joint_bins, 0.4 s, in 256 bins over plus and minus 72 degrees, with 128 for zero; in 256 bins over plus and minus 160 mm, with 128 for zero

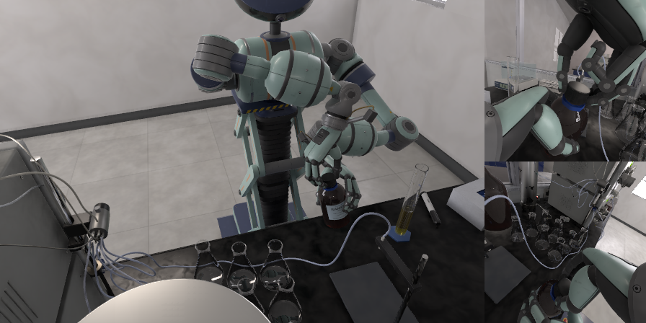R joints 121 8 -114 93 101 -91 160, 530 -14 1037, 13 23 -96, 20 -96 -20, 28, tips 14 21 124, 23 64 125, 6 65 125, -10 43 56. L joints 54 24 -74 124 -5 -98 123, 541 2 956, 56 -45 -70, -77 -60 -23, 61, tips 16 -11 125, 21 -86 127, 4 -87 126, -13 -87 122. Torso joints 378. Camera 1117 -346 1594, -79 15 -60, 23 97 -6

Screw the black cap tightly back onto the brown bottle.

128 127 128 127 129 127 128 35 128 128 128 128 128 128 128 128 128 128 128 128 128 128 128 128 128 128 128 122 128 128 128 128 128 128 128 128 128 128 128 128 128
